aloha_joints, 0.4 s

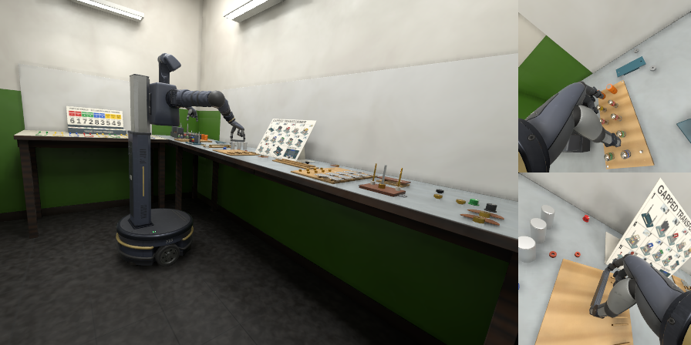R joints 91 80 -101 131 46 -73 81, 458 -344 913, 2 0 -100, 93 -37 1, 54, tips 15 1 124, 15 94 126, 6 45 63, -10 43 56, -22 42 50. L joints 66 90 -52 125 72 -75 45, 455 395 1027, 0 0 -100, -99 -15 0, 62, tips 15 5 125, 15 -99 126, 6 -44 74, -10 -40 66, -21 -39 60. Torso joints 652. Base. Camera -576 -1758 1025, 65 73 -19, 75 -65 8
[1.160, 1.566, -0.914, 2.173, 1.263, -1.304, 0.785, 0.64, 0.015, 0.005, 0.125, 0.015, -0.099, 0.126, 0.006, -0.044, 0.074, -0.010, -0.040, 0.066, -0.021, -0.039, 0.060, 1.583, 1.402, -1.760, 2.289, 0.798, -1.275, 1.417, 0.56, 0.015, 0.001, 0.124, 0.015, 0.094, 0.126, 0.006, 0.045, 0.063, -0.010, 0.043, 0.056, -0.022, 0.042, 0.050, 0.652, 0.000, 0.000, 0.000]

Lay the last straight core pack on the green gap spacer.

[1.160, 1.566, -0.915, 2.173, 1.263, -1.303, 0.785, 0.64, 0.015, 0.005, 0.125, 0.015, -0.099, 0.125, 0.006, -0.044, 0.074, -0.010, -0.040, 0.066, -0.021, -0.039, 0.060, 1.663, 1.358, -1.659, 2.347, 0.956, -1.343, 1.301, 0.40, 0.015, 0.020, 0.124, 0.016, 0.076, 0.126, 0.006, 0.045, 0.062, -0.010, 0.043, 0.055, -0.021, 0.042, 0.050, 0.652, 0.000, 0.000, 0.000]
